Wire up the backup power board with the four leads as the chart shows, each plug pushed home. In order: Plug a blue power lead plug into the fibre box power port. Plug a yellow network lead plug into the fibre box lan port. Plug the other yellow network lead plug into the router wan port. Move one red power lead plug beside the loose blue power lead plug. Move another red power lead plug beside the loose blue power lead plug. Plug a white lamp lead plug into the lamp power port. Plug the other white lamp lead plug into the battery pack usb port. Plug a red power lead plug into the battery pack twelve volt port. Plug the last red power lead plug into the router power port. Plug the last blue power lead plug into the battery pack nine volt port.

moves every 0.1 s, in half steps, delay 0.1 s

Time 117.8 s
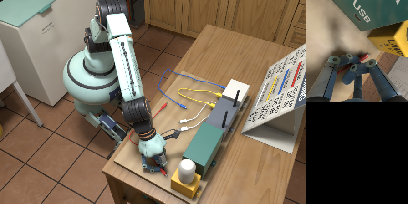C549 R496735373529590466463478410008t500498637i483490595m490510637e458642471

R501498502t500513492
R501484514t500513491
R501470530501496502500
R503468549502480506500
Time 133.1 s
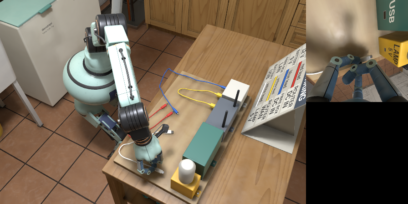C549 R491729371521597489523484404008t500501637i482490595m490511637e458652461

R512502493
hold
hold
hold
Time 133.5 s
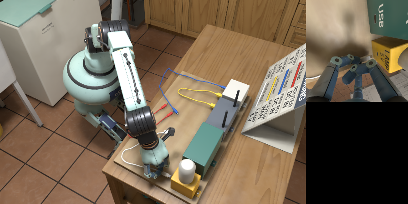C549 R495730369521597489524484404008t500501637i482490595m490511637e459655459

R508498497497502500500
R519494495497504500500
R522494495497504500500
R515498496
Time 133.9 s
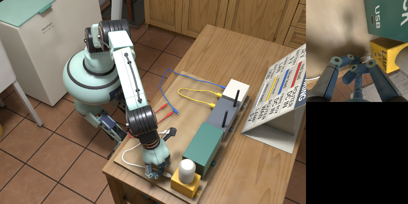C549 R497729369521597487522482404008t500501637i482490595m490511637e460655459

hold
hold
hold
R502502499
hold
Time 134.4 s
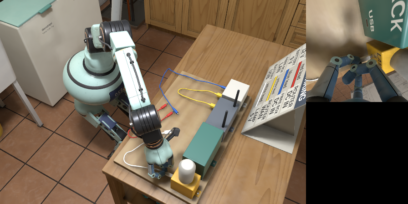C549 R498729368521597486521482404008t500501637i482490595m490511637e461656459

R500504500
hold
R502502499
R500504497
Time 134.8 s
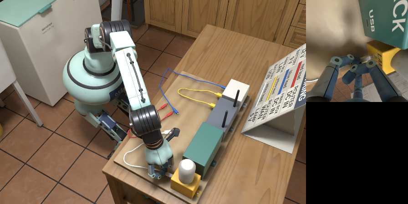C549 R498729368521597486521482404008t500501637i482490595m490511637e461656459

R499504498
R499504498
hold
R499504496
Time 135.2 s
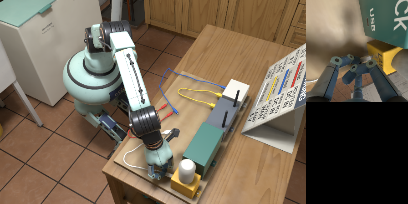C549 R498730368521597486521482404008t500501637i482490595m490511637e461656459

hold
hold
R501496502
R503496500
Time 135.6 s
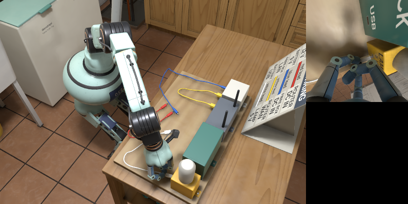C549 R498731367521597486521482404008t500501637i482490595m490511637e461656459

R504498499
hold
hold
R504496499499500498500
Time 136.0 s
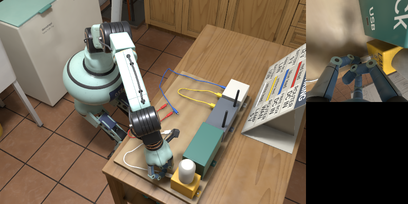C549 R498730368521597486521482404008t500501637i482490595m490511637e461656459

R506492501495500494500
R505490503493500491500
R507492502493502488500
R506496498492504486500
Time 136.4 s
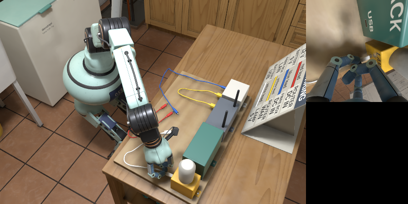C549 R499729368525595483520478405008t500500638i482490595m490511637e460654461

R508498494493506491500
R511498494496506495500
R512500493499506498500
R512500493499506498500
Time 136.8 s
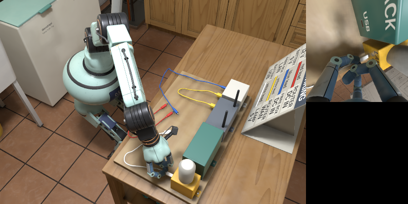C549 R499728368530593479514473405008t500499638i482490595m489509637e459651463

R512498493
R514498492
R515500490
R515500490
